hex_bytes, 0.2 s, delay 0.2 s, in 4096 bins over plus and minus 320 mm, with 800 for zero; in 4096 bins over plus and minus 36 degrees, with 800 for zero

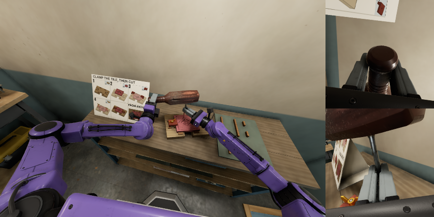R 142 502 457, -71 -1 70, 70 0 71, 7. L -44 414 457, 20 0 98, 5 -100 -1, 38. Base. Camera 649, 0 73 68, 100 0 0

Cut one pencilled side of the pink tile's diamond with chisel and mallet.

800800800800800800FF17A09D181180F7F77DFB22800800800
